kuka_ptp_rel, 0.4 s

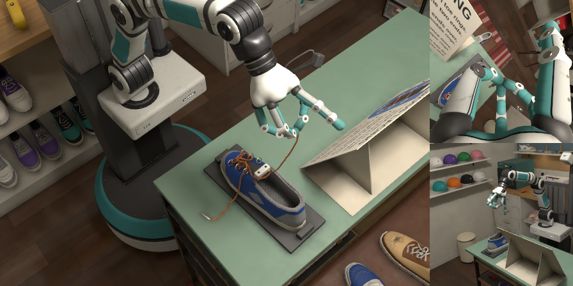R joints -3 16 57 -2 68 93, 730 28 345, 63 0 -78, 0 -100 0, 2, tips 0 -8 134, 97 -31 142, 6 7 134, -7 8 134, -94 -30 142. Torso joints 453. Base. Camera 1087 -420 1114, -48 33 -81, 66 75 -8

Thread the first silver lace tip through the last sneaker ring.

PTP_REL {A1 -0.52, A2 -12.66, A3 12.79, A4 -0.78, A5 -4.16, A6 0.62}
GRIP(0.0)
